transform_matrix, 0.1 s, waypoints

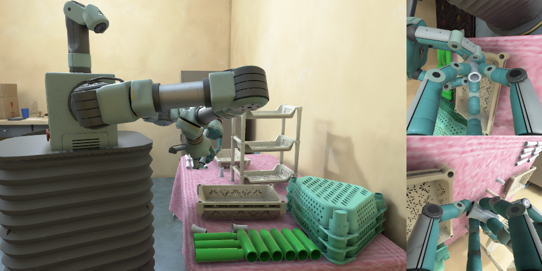R 434 -11 169, 44 52 -73, 58 45 68, 15, tips 0 -13 145, 15 9 146, -14 8 145. L 452 4 195, -51 -44 -74, -20 90 -39, 14, tips 0 15 146, 12 -7 146, -14 -8 146. Base. Camera -30 -961 459, 43 88 -17, 90 -44 1
right matrix: -0.684 0.580 0.442 0.434 0.722 0.452 0.523 -0.011 0.104 0.677 -0.729 0.169; gripper: 0.015; thumb: 0.000 -0.013 0.145; index: 0.015 0.009 0.146; middle: -0.014 0.008 0.145
left matrix: -0.836 -0.205 -0.508 0.452 0.045 0.899 -0.436 0.004 0.546 -0.388 -0.742 0.195; gripper: 0.014; thumb: 0.000 0.015 0.146; index: 0.012 -0.007 0.146; middle: -0.014 -0.008 0.146
base: 0.000 0.000 0.000

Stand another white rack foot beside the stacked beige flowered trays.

right matrix: -0.682 0.582 0.443 0.434 0.724 0.449 0.524 -0.011 0.106 0.678 -0.728 0.169; gripper: 0.001; thumb: 0.000 -0.012 0.145; index: 0.011 0.007 0.145; middle: -0.010 0.007 0.143
left matrix: -0.834 -0.207 -0.511 0.452 0.047 0.897 -0.440 0.005 0.549 -0.391 -0.738 0.195; gripper: 0.000; thumb: 0.000 0.004 0.141; index: -0.004 0.001 0.137; middle: 0.002 0.002 0.137
